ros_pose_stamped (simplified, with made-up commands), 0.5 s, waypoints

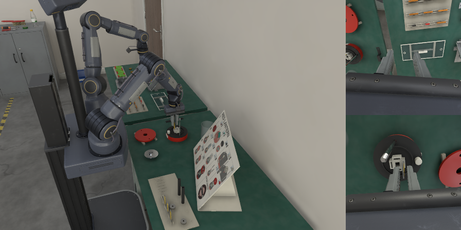R 472 41 98, 0 -1 -100, -100 -1 0, 14. L 381 372 308, 0 0 -100, 20 98 0, 40. Base. Camera 59 -1211 983, 26 81 -53, 95 -31 -1
right_pose: {position: {x: 0.4720, y: 0.0405, z: 0.0977}, orientation: {x: 0.710, y: -0.704, z: 0.003, w: 0.003}}
right_gripper: {position: 0.0144}
left_pose: {position: {x: 0.3805, y: 0.3721, z: 0.3080}, orientation: {x: 0.100, y: 0.995, z: -0.002, w: 0.002}}
left_gripper: {position: 0.0400}
base: {forward: 0.0000, left: 0.0000, turn_left: 0.000}

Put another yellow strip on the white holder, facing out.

right_pose: {position: {x: 0.4293, y: 0.0189, z: 0.1395}, orientation: {x: 0.710, y: -0.704, z: 0.003, w: 0.003}}
left_pose: {position: {x: 0.3804, y: 0.3713, z: 0.3083}, orientation: {x: 0.100, y: 0.995, z: -0.001, w: 0.002}}
base: {forward: 0.0002, left: -0.0001, turn_left: -0.001}
